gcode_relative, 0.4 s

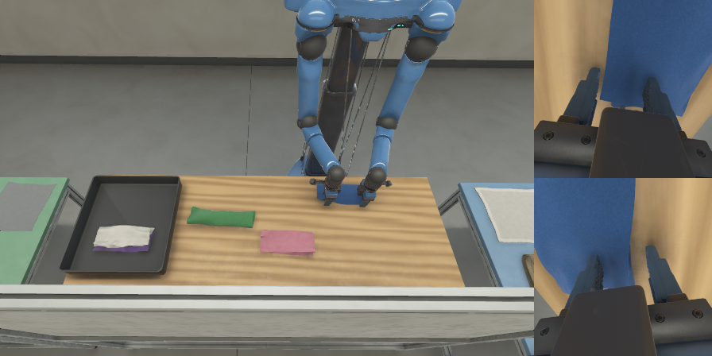R 447 -89 17, -3 0 -100, 100 0 -3, 53. L 451 86 17, -3 0 -100, -100 0 3, 54. Base. Camera 1140 -386 1278, -54 0 -84, -1 100 1

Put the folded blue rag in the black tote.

T1 G91 G1 X0.2 Y0.0 Z-6.4
T2 G91 G1 X0.2 Y0.1 Z-2.4
